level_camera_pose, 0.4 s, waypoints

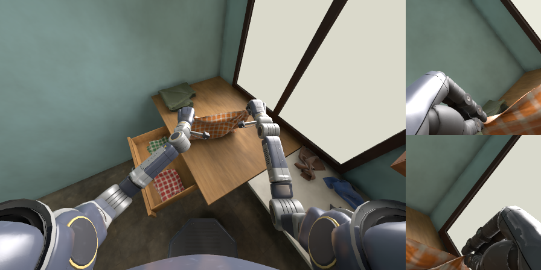R 255 509 581, 0 74 68, 0 -68 74, 0, tips 13 43 123, 22 51 126, 4 46 125, -13 47 122, -27 49 109. L -59 509 525, 5 74 67, -6 68 -74, 0, tips 15 -43 124, 24 -47 125, 6 -43 123, -10 -43 56, -22 -42 51. Base. Head 0 52. Camera 1507, 0 79 61, 100 0 0
R564627395500574568500432574000t500500500i500500500m500500500r500500500l500500500 L485627381505574567494568426000t500500500i500500500m500500500r500500500l500500500 B500500500 E500500

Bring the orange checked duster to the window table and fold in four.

R569653367500577564500436577000t506535480i496476488m501491494 L490653353505577564494564423000t505465480i493517491m498513491l501501501
